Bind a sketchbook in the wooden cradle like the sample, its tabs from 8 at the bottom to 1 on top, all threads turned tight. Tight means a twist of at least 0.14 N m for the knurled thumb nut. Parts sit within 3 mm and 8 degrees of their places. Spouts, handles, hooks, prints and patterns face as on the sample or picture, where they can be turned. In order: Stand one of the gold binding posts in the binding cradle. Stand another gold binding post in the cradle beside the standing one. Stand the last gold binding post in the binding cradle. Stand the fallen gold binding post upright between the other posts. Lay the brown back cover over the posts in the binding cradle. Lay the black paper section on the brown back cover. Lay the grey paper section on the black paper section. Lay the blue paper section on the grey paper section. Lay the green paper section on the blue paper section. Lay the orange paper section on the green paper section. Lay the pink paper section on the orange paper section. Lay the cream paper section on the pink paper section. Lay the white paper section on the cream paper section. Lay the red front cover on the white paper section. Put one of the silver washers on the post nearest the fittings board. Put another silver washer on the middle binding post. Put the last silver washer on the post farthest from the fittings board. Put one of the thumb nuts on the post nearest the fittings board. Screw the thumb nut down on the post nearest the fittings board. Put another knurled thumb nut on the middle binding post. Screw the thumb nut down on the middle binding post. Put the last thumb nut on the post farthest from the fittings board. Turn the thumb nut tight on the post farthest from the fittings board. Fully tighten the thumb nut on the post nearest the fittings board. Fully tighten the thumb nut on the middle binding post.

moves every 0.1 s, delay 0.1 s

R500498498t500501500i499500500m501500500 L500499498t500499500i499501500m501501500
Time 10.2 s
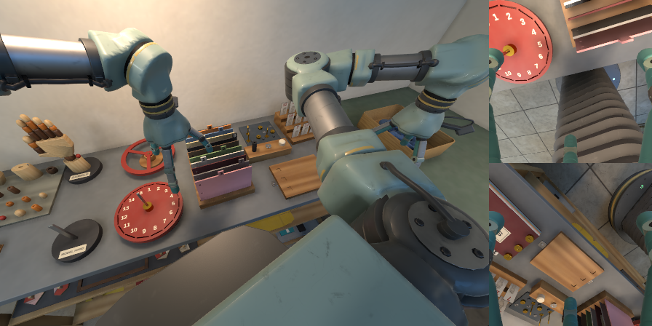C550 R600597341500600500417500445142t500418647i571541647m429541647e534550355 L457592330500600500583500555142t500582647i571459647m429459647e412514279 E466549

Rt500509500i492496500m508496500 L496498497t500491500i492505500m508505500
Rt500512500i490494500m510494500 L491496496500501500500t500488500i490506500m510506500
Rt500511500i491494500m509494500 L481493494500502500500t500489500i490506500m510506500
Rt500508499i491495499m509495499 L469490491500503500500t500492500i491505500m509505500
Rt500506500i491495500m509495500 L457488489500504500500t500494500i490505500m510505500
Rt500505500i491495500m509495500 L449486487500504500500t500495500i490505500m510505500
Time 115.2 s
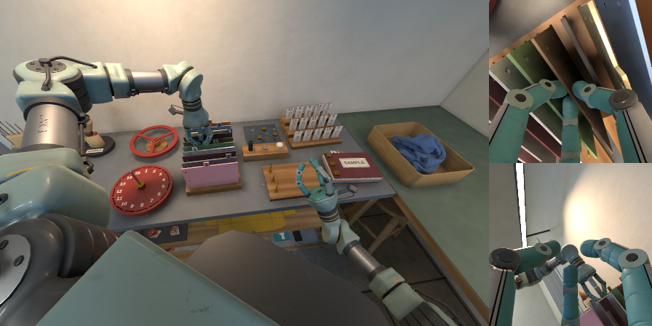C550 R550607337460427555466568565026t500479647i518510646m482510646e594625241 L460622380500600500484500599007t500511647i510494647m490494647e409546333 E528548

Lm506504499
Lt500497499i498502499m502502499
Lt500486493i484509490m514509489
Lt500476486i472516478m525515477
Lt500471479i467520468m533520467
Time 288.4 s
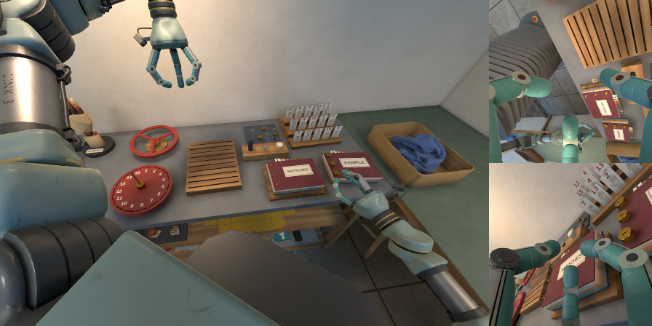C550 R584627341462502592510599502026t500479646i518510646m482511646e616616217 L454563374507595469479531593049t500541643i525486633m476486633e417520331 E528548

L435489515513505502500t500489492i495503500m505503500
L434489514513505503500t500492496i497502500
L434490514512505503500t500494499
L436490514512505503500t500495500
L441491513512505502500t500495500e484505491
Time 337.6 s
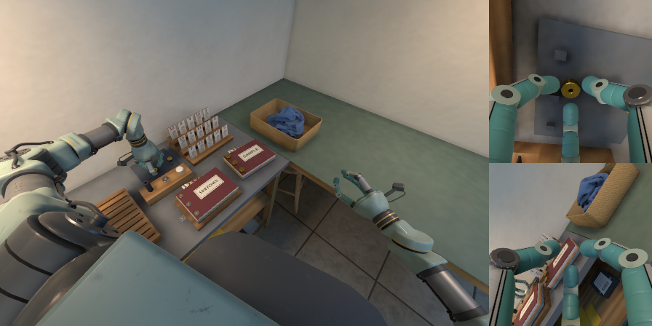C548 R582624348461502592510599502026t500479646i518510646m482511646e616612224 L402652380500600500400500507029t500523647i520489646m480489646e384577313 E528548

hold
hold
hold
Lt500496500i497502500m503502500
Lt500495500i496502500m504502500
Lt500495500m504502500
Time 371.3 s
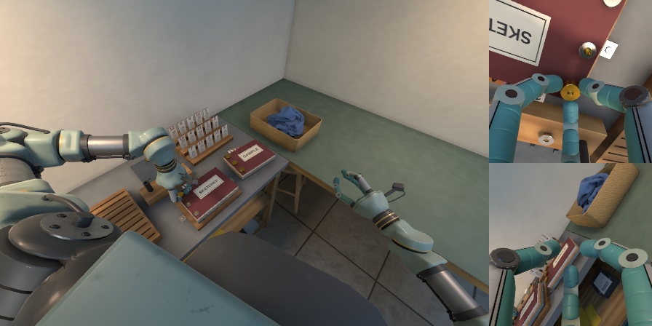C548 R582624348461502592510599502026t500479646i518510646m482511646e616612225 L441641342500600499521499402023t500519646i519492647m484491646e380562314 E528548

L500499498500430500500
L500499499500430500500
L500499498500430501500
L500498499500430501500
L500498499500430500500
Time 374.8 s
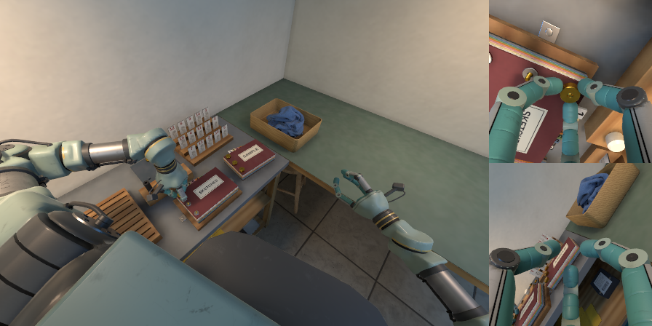C548 R582624348461502592510599502026t500479646i518510646m482511646e616612225 L441642342500600500401500486020t500517647i515491647m484491647e380570310 E528548

L500499499501541500500t500495498i493504497m505503498
L500499499500554500500t500486493i484511490m516509491
L500499499500562500500t500483491i480514486m520510487
L500498499500566500500t500484492i482515487
L500498499501567500500t500483491i482517487m523507487
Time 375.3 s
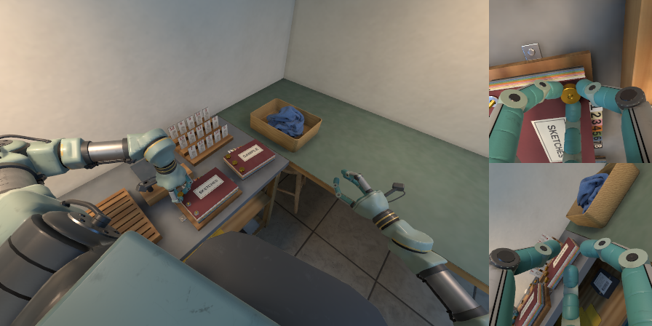C548 R582624348461502592510599502026t500479646i518510646m482511646e616612225 L441642342500600500418500557016t500515646i511489646m484495646e380567311 E528548

L500498499501567500500t500485492i485517488m522504488
L500498498500567500500t500484492i485520488m523504488
L500498498500568500500t500482490i483523485m526505485
L500498498500568500500t500480489i481525483m529506483
L500497498500568500500t500479488i481526482m530506482
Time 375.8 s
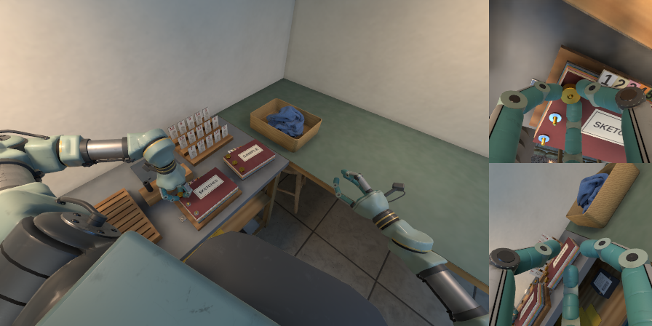C548 R586627346460502592510599502026t500479646i518510646m482511646e621614223 L445645339501600500491500600016t500515646i510488646m484496645e384568308 E528548

L500497498500568500500m530505482
L500498499500568500500i481526481m530504482
L500498499500568500500
L500498499500567500500t499479488i481527481m530504482
L499498499500567500500
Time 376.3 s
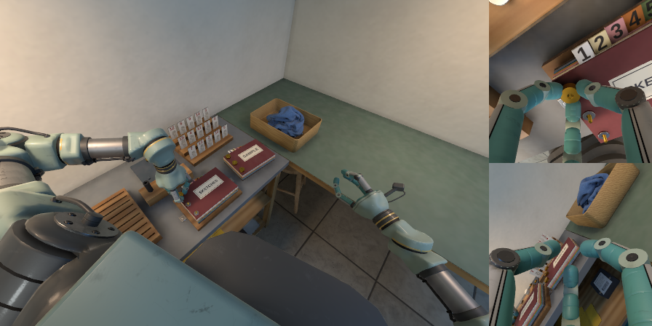C548 R586627346460502592510599502026t500479646i518510646m482511646e621614223 L446645339501600499584500554015t500515646i511489646m485495645e384567309 E528548

L499498499500564500500t499479488i481528481
L500498499500546500500
L500498499500525500500
Lt499478488i479526480m526508484
hold
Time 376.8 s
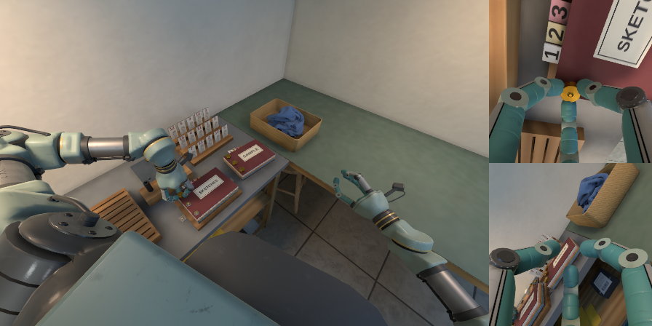C548 R582624348461502592510599502026t500479646i518510646m482511646e616612225 L441642342500600499600500498015t500516646i514492647m489491645e380564313 E528548

hold
hold
L500498500500519500500t499477487i478525479m524509484
L500498500500535500500
L501498500500533500500
L501498499500520500500m523510485
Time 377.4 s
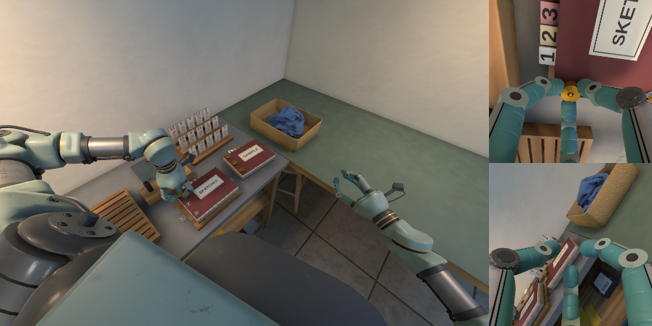C548 R582624348461502592510599502026t500479646i518510646m482511646e616612225 L441642342500600499597500475015t500516646i514492647m489491645e380564313 E528548

hold
hold
L501498499
hold
L501498499500510499500
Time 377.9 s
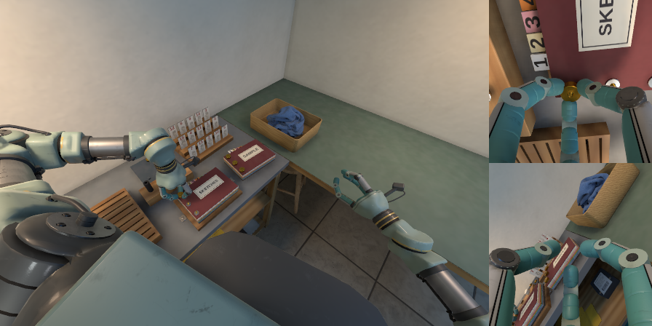C548 R582624348461502592510599502026t500479646i518510646m482511646e616612225 L441642342500600499594500465015t500516646i514492647m489492645e380564313 E528548

L501498499500528499500
L501498499500534500500m522509486
L501498499500526500500
Li476517481m527509483
Lt500482490i479496491m526513483
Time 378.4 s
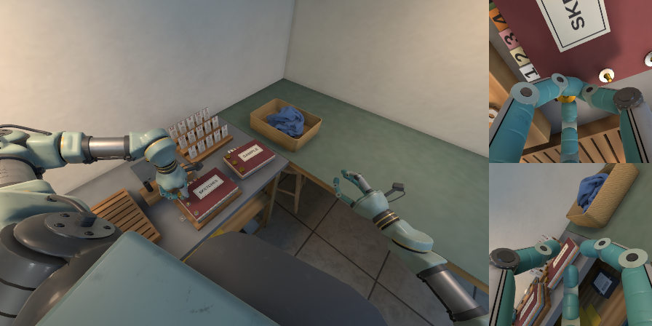C548 R582624348461502592510599502026t500479646i518510646m482511646e616612225 L441642341500600498578499437011t500511644i509511639m488491645e380564314 E528548

hold
hold
Lt500487492i484501492m518511488
Lt500496498i494500498m506504497
Lt500501500i501500500m499500500
Lt500502500i502498500m498498500
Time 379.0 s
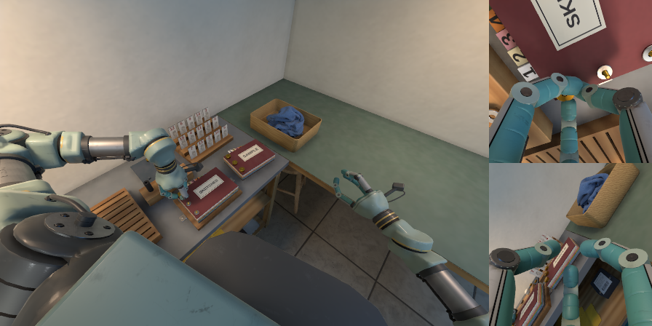C548 R582624348461502592510599502026t500479646i518510646m482511646e616612225 L441642342500600498577499436012t500512645i510511639m489491646e380563314 E528548

Lt500502499i502497500m498497499
Lt500502499i502497500m498497499
Lt500505500i507490504m495497500
Lt500507501i508482507m494498501
Lt500507501i510480508m496500501
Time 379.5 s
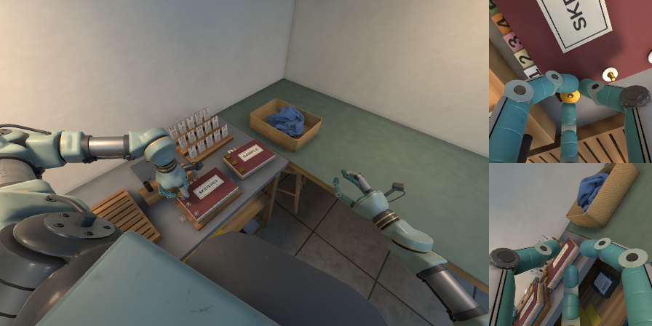C548 R586627346460502592510599502026t500479646i518510646m482511646e621614223 L446645339500600499577499436021t500519645i515506641m483488646e385566310 E528548

Lt500503501i509482506
Li502490502
Li498498500
hold
hold
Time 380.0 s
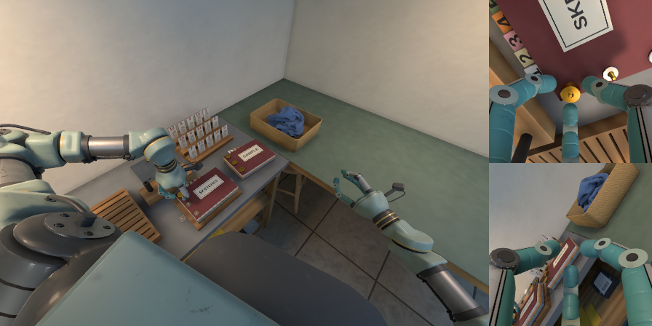C548 R582624348461502592510599502026t500479646i518510646m482511646e616612225 L441642342500600499577499436032t500523647i521487647m480488646e380563314 E528548

L500499498500492500500
L500499498500481500500
L500498499501467500500
L500498499501459500500
L500498499500467500500
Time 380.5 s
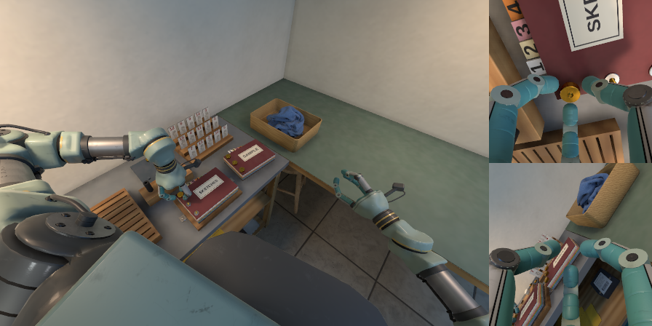C548 R582624348461502592510599502026t500479646i518510646m482511646e616612225 L441642342500600499593499463030t500523647i520488647m480488646e380563313 E528548

hold
hold
hold
hold
Lt500496500i496502500m503502500
Lt500495500i495503500
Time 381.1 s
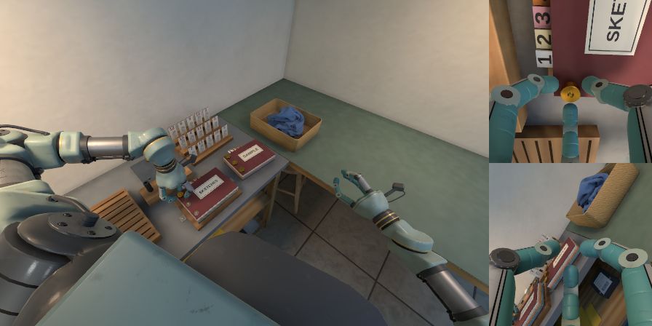C548 R582624348461502592510599502026t500479646i518510646m482511646e616612225 L441642342501600499598499478029t500522647i520489647m481488646e380563313 E528548

L501499499t500495500m504502500
Lt500495500i495503500m504502500
Lt500495500i495503500m504502500
Lt500500499i499501500m504503501
Lt500496498i495503497m504502498
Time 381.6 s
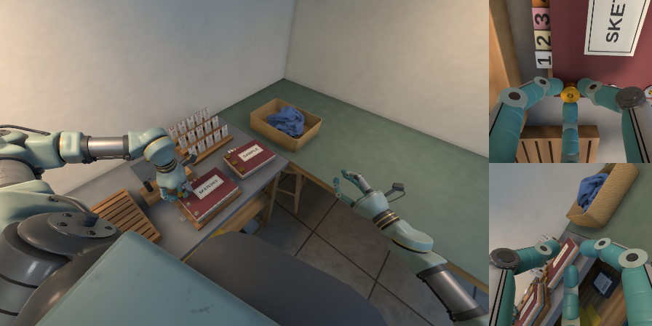C548 R582624348461502592510599502026t500479646i518510646m482511646e616612225 L441642342501600499597499478019t500518647i515491648m485491648e380563313 E528548

Lt500489494i486509491m513508492
Lt500482491i478513485m520512486
Lt500485493i482511489m516509490
Li483510490m515509491
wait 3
L500498499501502500500
L500498499501514500500
L500498498500528500500
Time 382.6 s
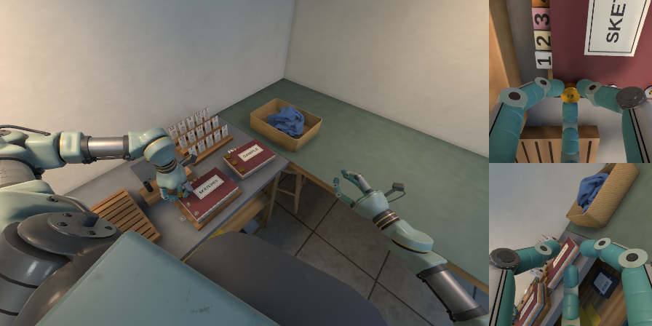C548 R586627346460502592510599502026t500479646i518510646m482511646e621614223 L446645339501600499598499478016t500516646i513492646m486491646e385566310 E528548

L500498499500539501500
L500498499500541501500i485513491m516508491
L500498499500530500500i485515490m519507490
Lt500484492i485518488m522506488
L499498498500506500500t500482490i483520486m526505485
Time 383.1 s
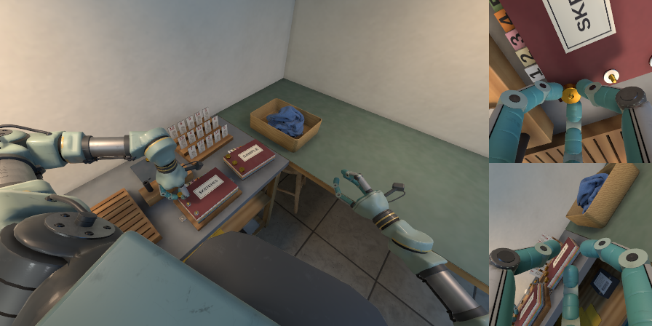C548 R586627346460502592510599502026t500479646i518510646m482511646e621614223 L446645339500600499576499435016t500516646i511488646m484496646e385566310 E528548

Lt500481490i482521485m527505485
Li482522485
Li482523484m526503486
L500498499500507500500
L500498499500519500500i483524484m526502486
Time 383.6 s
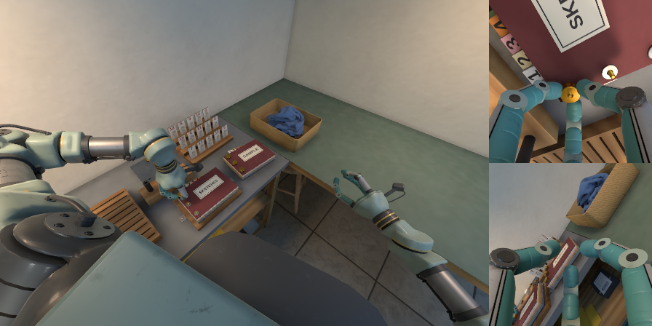C548 R582624348461502592510599502026t500479646i518510646m482511646e616612225 L441642342500600499573499432016t500516646i511489646m485496645e380563314 E528548

L500498499500523500500
L500498499500517500500i483525484m526501486
hold
L501498499500503500500i485527484m526500486
hold
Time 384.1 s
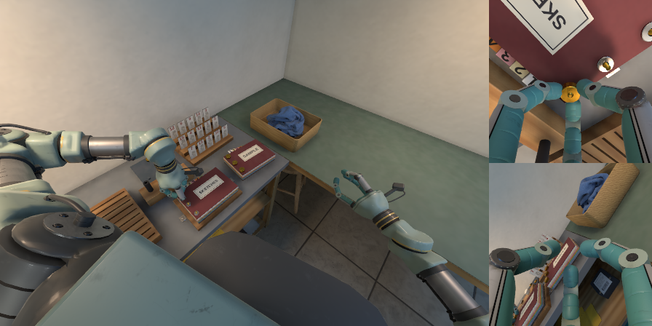C548 R582624348461502592510599502026t500479646i518510646m482511646e616612225 L441642342500600499557499418015t500516646i511488646m486496645e380563314 E528548

hold
Li485528483m526501486
hold
L501498499501508500500t499481490i485529483m525500487
L501498499501520500500
L501498498500524500500
L500499497500518500500t499479489m521507487
L497499498500509501500t499479488i485506491m505516494
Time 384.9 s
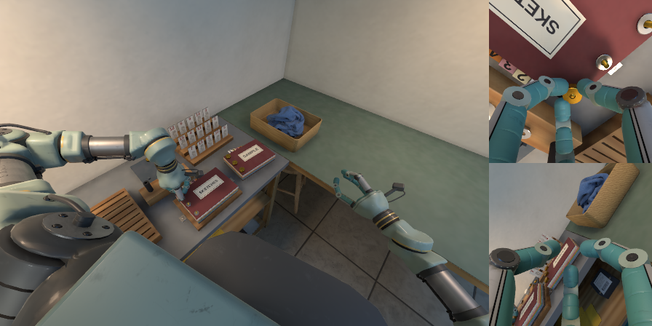C548 R582624348461502592510599502026t500479646i518510646m482511646e616612225 L442642342500600499541499409012t500514646i509510640m505486638e381563314 E528548

Lt500482490i481496492m499516497
L497498501m498510500
Lt500483491m500508499
Lt500507501i508485506m479493511
Lt500510501i513483506m475491511
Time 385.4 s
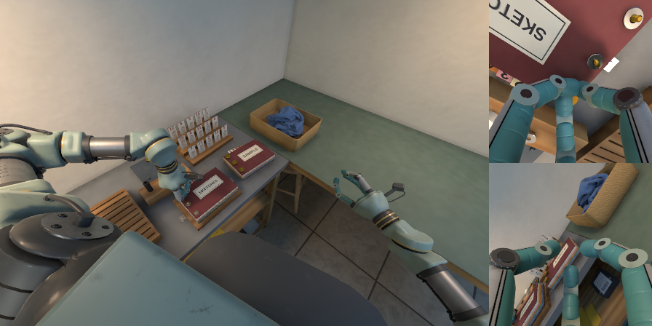C548 R586627346460502592510599502026t500479646i518510646m482511646e620614223 L446645339500600499536499407005t500513646i509508641m506495636e385566311 E528548

Lt500510501m474491511
Li509488503m474490510
Li502494501m473490510
Lm472490510
Lm470490510
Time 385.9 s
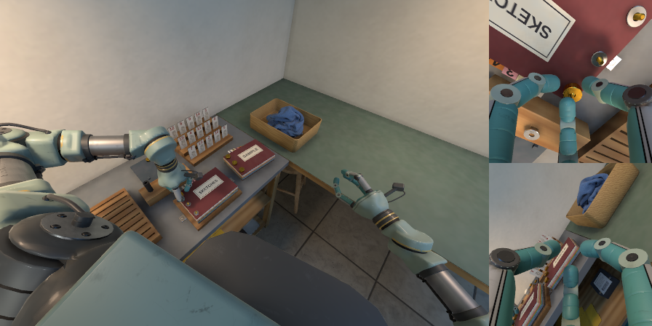C548 R586627346460502592510599502026t500479646i518510646m482511646e620614223 L446643340500600500536500407022t500523647i520490646m492492640e385566311 E528548

Lm470490509
Lm469490509
Lm468490509
Lm468490509
Lm468490509
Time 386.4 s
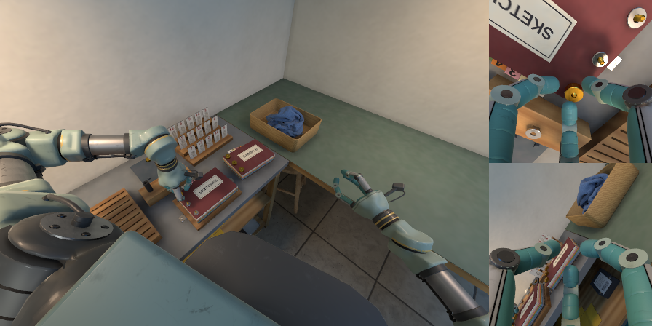C548 R586627346460502592510599502026t500479646i518510646m482511646e620614223 L446643340500600501536501407026t500523647i520489646m485490643e384566311 E528548

Lm467489509
Lm466489508
Lm466489508
L494508496498494500500
L493508496498486500500m466489507
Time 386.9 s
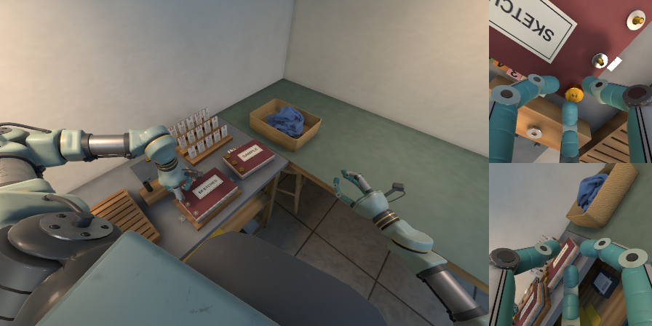C548 R586627346460502592510599502026t500479646i518510646m482511646e620614223 L446642340500600501536501407027t500523647i520489646m484490644e384566311 E528548

L493508496498471500500m465489507
L493508495498452500500
L494508494498438500500
L494508494498430500500m464490507
L495508492498440500500
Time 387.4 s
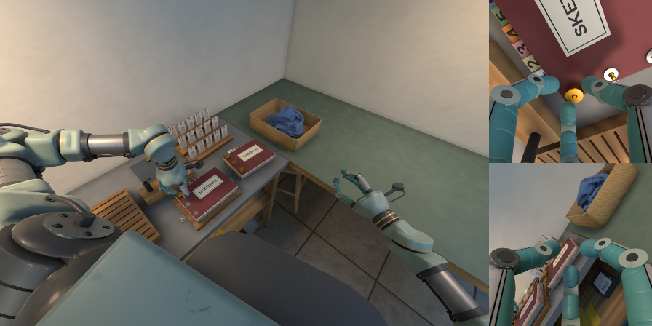C548 R586627346460502592510599502026t500479646i518510646m482511646e620614223 L446642341500600501586501449028t500523647i520489646m485487645e384566310 E528548

L496508492498461500500
Lm462493506
Lm502502499
Lm524507496
Lm527507496
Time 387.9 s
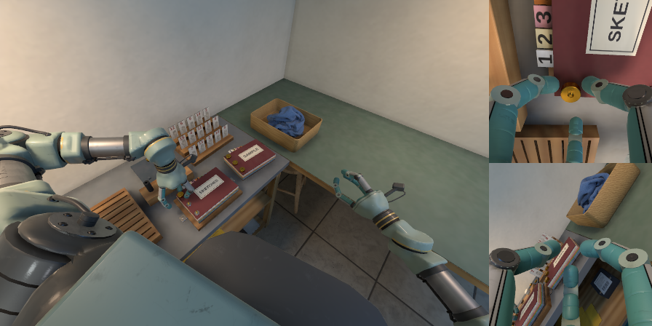C548 R582624348461502592510599502026t500479646i518510646m482511646e616612225 L441642342500600499598500479046t500523647i520489646m457482651e380564313 E528548

Lm518505496
hold
hold
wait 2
Lt500495500i496502500m505503500
hold
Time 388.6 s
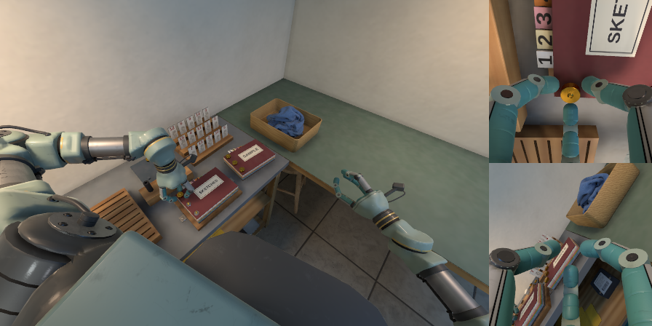C548 R582624348461502592510599502026t500479646i518510646m482511646e616612225 L441642342500600499598500480030t500523647i520489646m480489647e380564313 E528548

Lt500495500i496502500
Lt500495500i496503500m505503500
Li496503500
Lt500496498i495503498m506503497
Lt500489494i486508492m515508491
Lt500484491i480511487m521512486
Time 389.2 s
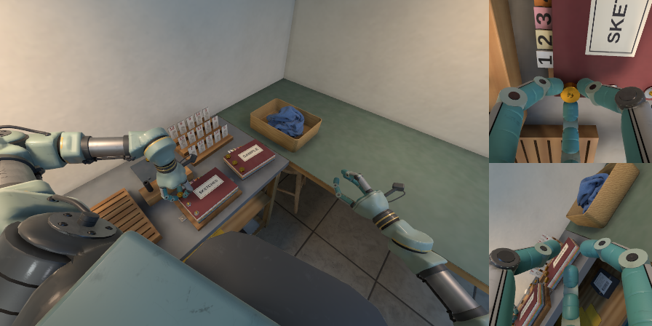C548 R582624348461502592510599502026t500479646i518510646m482511646e616612225 L441642342500600499598500480019t500517647i515491647m485491648e380564313 E528548

Lt500486492i482510488m518511488
Lt500488494i485508491m516509491
Li485509491m516509490
Lt500487493i484510490m518510489
L501498499500508500500t500486493i483510489
L501498499500522500500
L501498499500535500500
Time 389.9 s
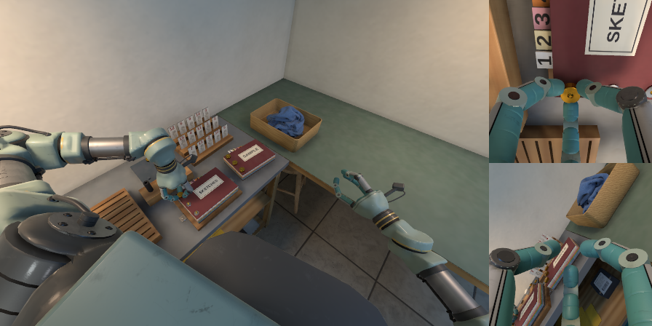C548 R582624348461502592510599502026t500479646i518510646m482511646e616612225 L441642342500600499596500471016t500516646i514492646m485493646e380564313 E528548

L500498499500542500500
L500498499500536500500t500485492i483512489m522509487
L500498498500523500500t500482490i482515487m526509484
Lt500480488i480518484m530509481
Lt500479488i479520483m531508480
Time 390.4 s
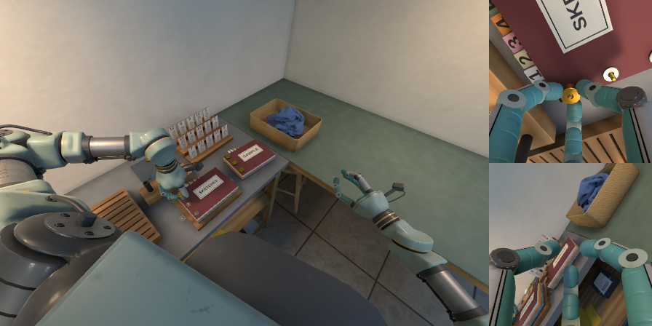C548 R586627346460502592510599502026t500479646i518510646m482511646e621614223 L446645339500600499576500435016t500515646i511489645m484496646e385566310 E528548

Li479521482
Li479522482
hold
Li480523482m531507480
L500497499
Lm532506480
hold
Lt499479488i480524481
hold
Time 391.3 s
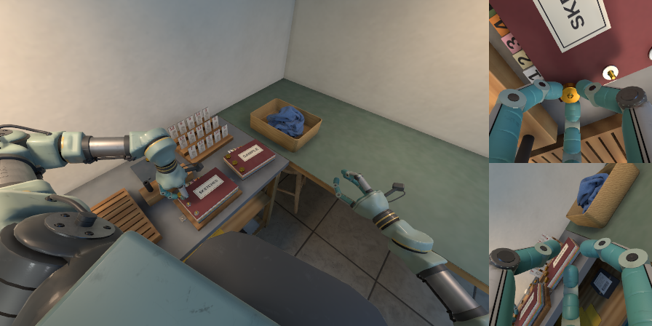C548 R582624348461502592510599502026t500479646i518510646m482511646e616612225 L441642342500600499575500433015t500515645i512489645m486494646e381564314 E528548

hold
L500497499500513500500t499479488i480524481m531507480
L500497499500523500500
L501497499500523500500
Lt499479488i479524481m528509482
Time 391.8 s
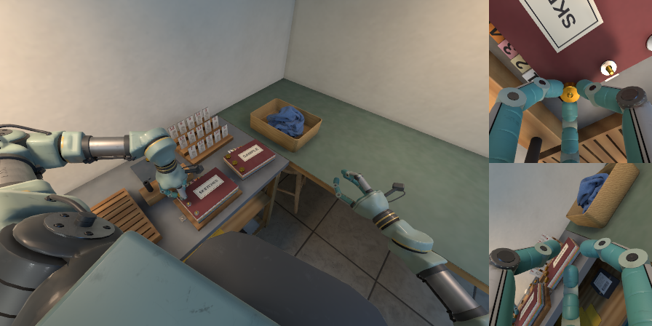C548 R582624348461502592510599502026t500479646i518510646m482511646e616612225 L441642342499600499561499421015t500516646i514491646m489491645e381563314 E528548

hold
Lt499479488i478523481m526512482
hold
hold
L501497499501513499500
L501497499501523499500m525512483
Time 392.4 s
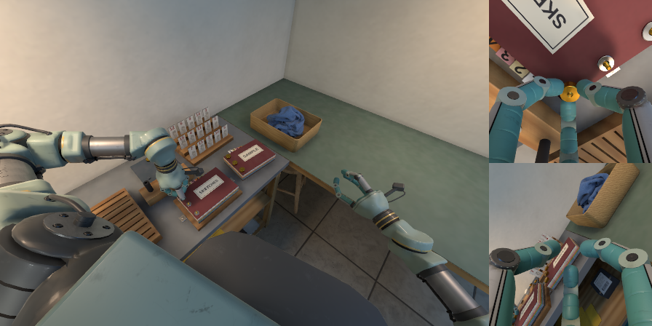C548 R582624348461502592510599502026t500479646i518510646m482511646e616612225 L441642342499600499557499418015t500516646i515492646m489491645e381563314 E528548

L501497499500522500500
L501498499500513500500
L501498498
hold
hold
